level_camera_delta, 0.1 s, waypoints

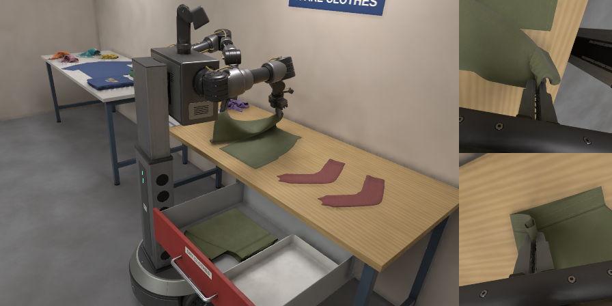R 313 675 1910, 18 94 30, 58 15 -80, 5. L -11 619 1779, -24 96 -17, -77 -29 -57, 4. Base. Camera 968, 2 44 90, 100 -4 0

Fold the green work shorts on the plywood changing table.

R481500527500500500495 L488501512500497500496 B500500477
